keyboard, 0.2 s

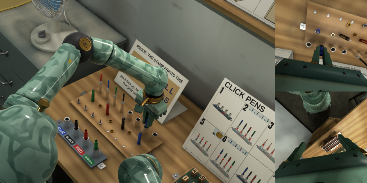R 79 915 511, 0 100 0, -21 0 98, 110. L 148 1084 1012, -1 100 0, -67 -1 74, 11. Base. Camera 1159, 7 68 73, 99 -10 0

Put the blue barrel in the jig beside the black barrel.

L> r8 x3
